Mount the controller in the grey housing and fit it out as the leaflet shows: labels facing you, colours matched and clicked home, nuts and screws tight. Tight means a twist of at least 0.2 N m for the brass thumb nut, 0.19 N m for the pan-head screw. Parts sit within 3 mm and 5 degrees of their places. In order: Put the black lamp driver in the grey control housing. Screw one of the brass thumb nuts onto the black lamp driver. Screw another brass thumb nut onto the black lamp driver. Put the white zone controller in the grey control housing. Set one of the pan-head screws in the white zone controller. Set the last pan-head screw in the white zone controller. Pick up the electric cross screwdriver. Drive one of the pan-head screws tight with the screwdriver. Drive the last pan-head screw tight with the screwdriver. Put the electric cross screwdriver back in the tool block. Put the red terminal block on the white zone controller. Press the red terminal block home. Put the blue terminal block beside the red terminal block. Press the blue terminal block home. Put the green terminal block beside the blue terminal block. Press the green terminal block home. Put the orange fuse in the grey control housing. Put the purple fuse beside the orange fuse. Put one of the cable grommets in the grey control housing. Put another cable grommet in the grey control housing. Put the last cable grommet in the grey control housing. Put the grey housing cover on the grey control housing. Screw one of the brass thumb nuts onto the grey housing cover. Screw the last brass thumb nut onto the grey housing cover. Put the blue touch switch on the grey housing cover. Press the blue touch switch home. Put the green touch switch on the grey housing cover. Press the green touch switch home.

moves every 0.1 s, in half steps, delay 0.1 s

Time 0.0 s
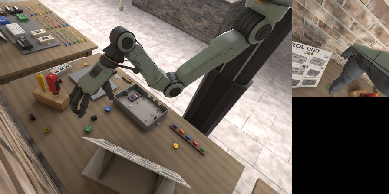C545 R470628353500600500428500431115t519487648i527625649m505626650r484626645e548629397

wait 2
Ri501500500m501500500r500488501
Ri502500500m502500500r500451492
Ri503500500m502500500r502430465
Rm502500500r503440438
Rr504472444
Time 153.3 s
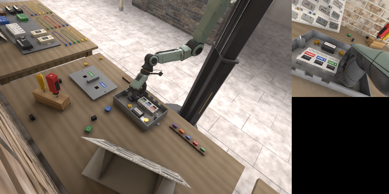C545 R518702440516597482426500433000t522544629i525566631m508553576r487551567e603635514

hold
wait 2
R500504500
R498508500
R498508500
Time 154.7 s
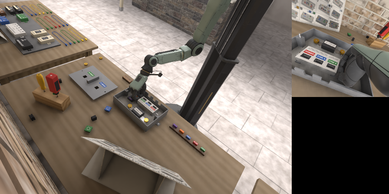C545 R518704440516597482425500433000t522544628i525566631m508553576r487551567e603635514

R500508500
hold
R502508502
hold
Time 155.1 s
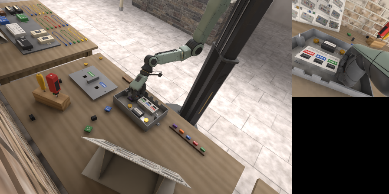C545 R518704440516597482425500433000t522544628i525566630m508553576r487551567e603635514

R502508500
hold
hold
R502506500
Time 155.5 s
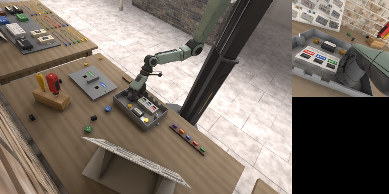C545 R518705440516597482425500433000t522544628i525566630m508553576r487551567e603635514

R502504500
hold
R502504502
R500504502
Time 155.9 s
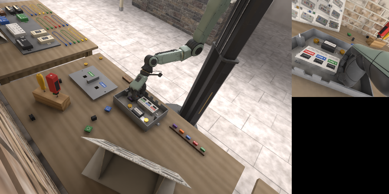C545 R518704440516597482425500433000t522544628i525566630m508553576r487551567e603635514

hold
R500504498
hold
hold
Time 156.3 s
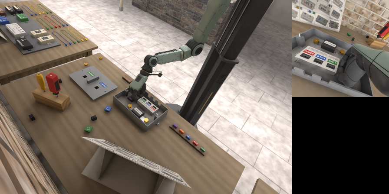C545 R518704440516597482425500433000t522544628i525566630m508553576r487551567e603635514

R502506500
hold
hold
hold
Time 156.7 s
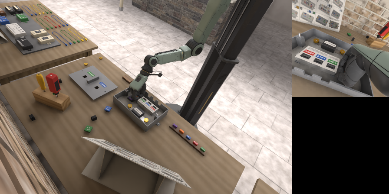C545 R518704440516597482425500433000t522544628i525566630m508553576r487551567e603635514

R500508500
hold
hold
R502508500
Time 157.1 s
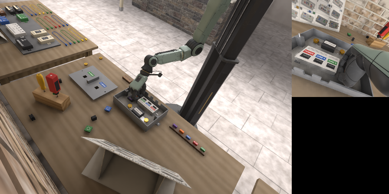C545 R518705440516597482425500433000t522544628i525566630m508553576r487551567e603635514

hold
hold
R502500500
R502494500
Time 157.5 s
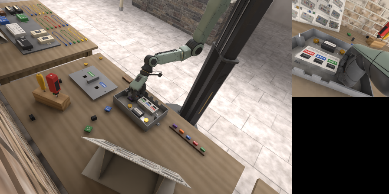C545 R518704440516597482425500433000t522544628i525566630m508553576r487551567e603635514

R500492498
hold
R498500500
R498504500
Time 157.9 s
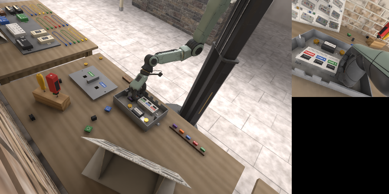C545 R518703440516597482425500433000t522544629i525566630m508553576r487551567e603635514

R500506498
hold
R500502500
hold
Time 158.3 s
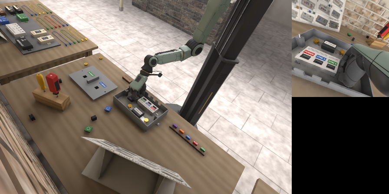C545 R518704440516597482425500433000t522544629i525566630m508553576r487551567e603635514

hold
R500504500
R500506500
Rt499504499m500501500r500501500
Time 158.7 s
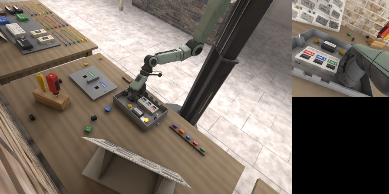C545 R518704440516597482425500433000t522544628i525566630m508553576r487551567e603635514

R500508502
hold
hold
R502508500
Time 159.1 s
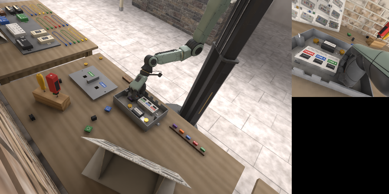C545 R518705440516597482425500433000t522544629i525566630m508554576r487552567e603635514

hold
hold
R502506500
R502504500
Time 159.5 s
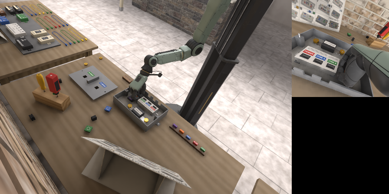C545 R518704440516597482425500433000t522544629i525566630m508554576r487552567e603635514

hold
hold
R500506502
hold
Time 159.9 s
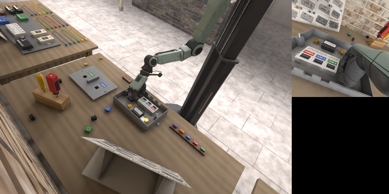C545 R518704440516597482425500433000t522544629i525566630m508554576r487552567e603635514

R500504498
hold
R502504498
hold
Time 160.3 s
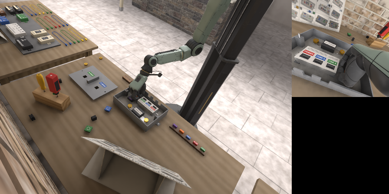C545 R518704440516597482425500433000t521544629i525566630m508554576r487552567e603635514

R502506500
hold
R500508502
hold
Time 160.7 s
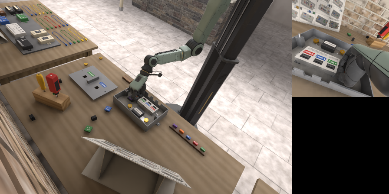C545 R518704440516597482425500433000t521544629i525566630m508554576r487552567e603635514

R502508500
hold
hold
R502500500
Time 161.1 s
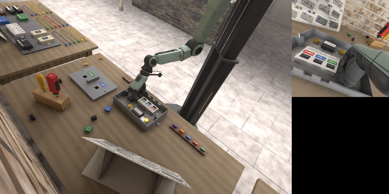C545 R518705440516597482425500433000t521544628i525566630m508554576r487552567e603635514

R502494500
R502494502t502505498
R503496504
R503500504
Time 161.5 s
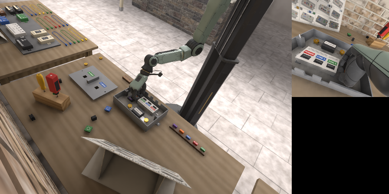C545 R518704440516597482425500433000t521544629i525565630m508554576r487552567e603635514

R500504502
R500506500
hold
hold
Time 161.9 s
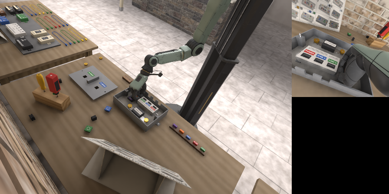C545 R518704441516597482425500433000t522544629i525565630m508554576r487552567e603635514

hold
hold
R500504500
R500506500
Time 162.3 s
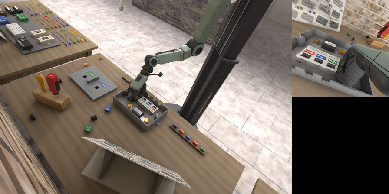C545 R518704441516597482425500433000t522544629i525565630m508554576r487552567e603635514

R500508500
hold
R502508502
hold
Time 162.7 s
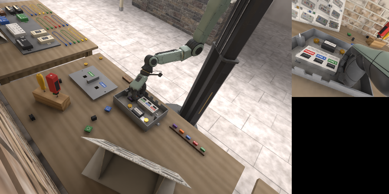C545 R518704440516597482425500433000t522544629i525566630m508554576r487552567e603635514

hold
R502506500
R502504500
R502504502
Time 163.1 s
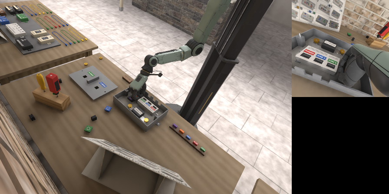C545 R518704440516597482425500433000t522544629i525566630m508554576r487552567e603635514

hold
hold
R500506502
R500506500
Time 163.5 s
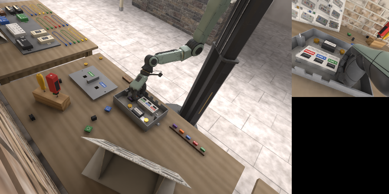C545 R518704441516597482425500433000t522544629i525566630m508554576r487552567e603635514

R500504498
R502504498
R504506499
hold
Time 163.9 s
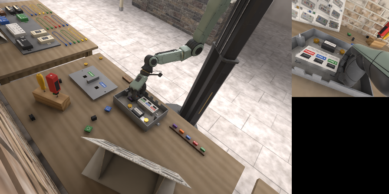C545 R518704440516597482425500433000t522544629i525566630m508554576r487552567e603635514

R502506502
R500508502
hold
hold
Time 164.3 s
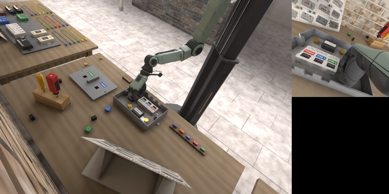C545 R518705440516597482425500433000t522544629i525566630m508554576r487552567e603635514

hold
hold
R502500502
R502494502
R498492500
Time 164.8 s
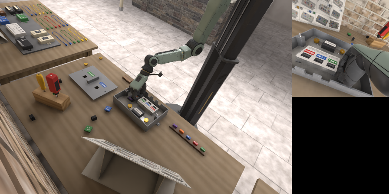C545 R518704441516597482425500433000t522544629i525566630m508554576r487552567e603635514

R496496499
hold
R500504500
R500506500
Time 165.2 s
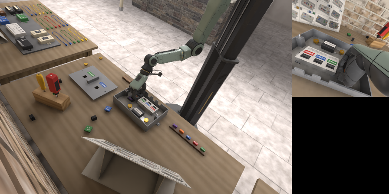C545 R518704441516597482425500433000t522544629i525566630m508554576r487552567e603635514

hold
hold
hold
hold
R500504500
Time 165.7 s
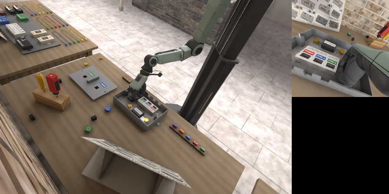C545 R518704441516597482425500433000t522544629i525566630m508554576r487552567e603635514

R500506500
R500506500
R500508500
Rt500505498i501496499
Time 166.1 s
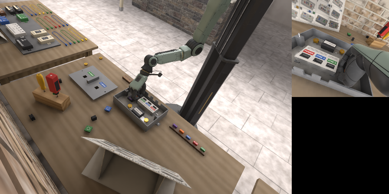C545 R518705441516597482425500433000t522544629i525566630m508554576r487552567e603635514

R502508500
hold
hold
R502506500
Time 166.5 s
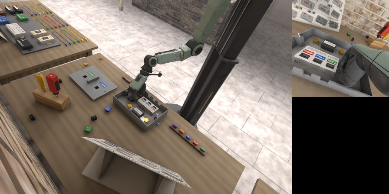C545 R517705441516597482425500433000t522544628i525566630m508554576r487552567e603635514

R502504500
R504504501
hold
R502506502
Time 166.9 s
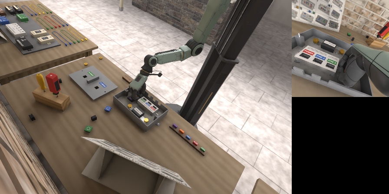C545 R518704441516597482425500433000t522544629i525565631m508554576r487552567e603635514

R500506500
hold
R502504498
hold
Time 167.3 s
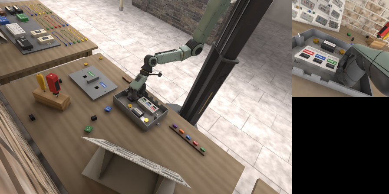C545 R517704441516597482425500433000t522544629i525565631m508554576r487552567e603635514

R504506499
hold
R502506502
R500508502
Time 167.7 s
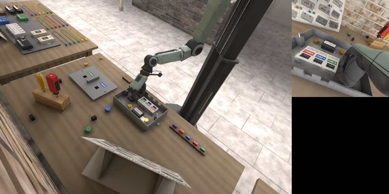C545 R518704440516597482425500433000t522544629i525565631m508554576r487552567e603635514

hold
hold
R502508500
hold
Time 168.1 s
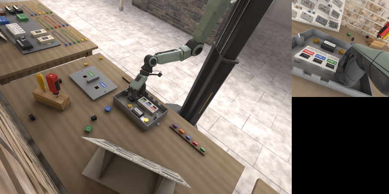C545 R517705441516597482425500433000t522544629i525565631m508554576r487552567e603635514

hold
R502500500
R504494499
R504494497
